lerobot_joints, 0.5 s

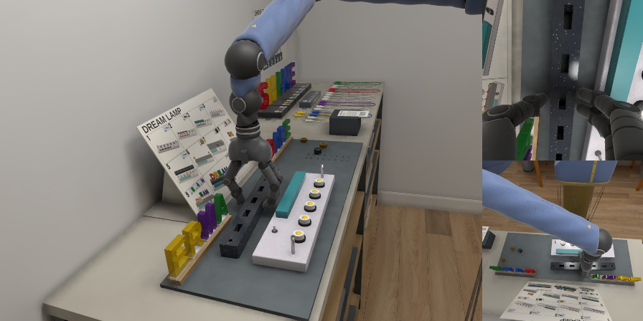R joints 100 16 -115 103 -67 4 -8, 709 20 908, 0 0 -100, -100 -6 0, 53, tips 0 -39 176, 15 37 178, -15 37 178. Torso joints 752. Base. Camera 372 836 1392, 37 -84 -39, -92 -37 -9
{"j1.pos": 99.8, "j2.pos": 16.5, "j3.pos": -114.7, "j4.pos": 102.7, "j5.pos": -66.8, "j6.pos": 4.3, "j7.pos": -8.2, "grip.pos": 35, "thumb_x.pos": 0.0, "thumb_y.pos": -38.6, "thumb_z.pos": 176.3, "index_x.pos": 15.2, "index_y.pos": 36.6, "index_z.pos": 177.7, "middle_x.pos": -15.2, "middle_y.pos": 37.3, "middle_z.pos": 178.0, "t1.pos": 752.0, "forward.pos": 0.0, "left.pos": 0.0, "turn_left.pos": 0.0}

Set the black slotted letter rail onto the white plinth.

{"j1.pos": 99.8, "j2.pos": 16.5, "j3.pos": -114.7, "j4.pos": 102.8, "j5.pos": -66.7, "j6.pos": 4.2, "j7.pos": -8.3, "grip.pos": 25, "thumb_x.pos": 0.0, "thumb_y.pos": -30.7, "thumb_z.pos": 176.3, "index_x.pos": 15.2, "index_y.pos": 29.6, "index_z.pos": 177.7, "middle_x.pos": -15.2, "middle_y.pos": 28.8, "middle_z.pos": 177.9, "t1.pos": 752.0, "forward.pos": 0.0, "left.pos": 0.0, "turn_left.pos": 0.0}
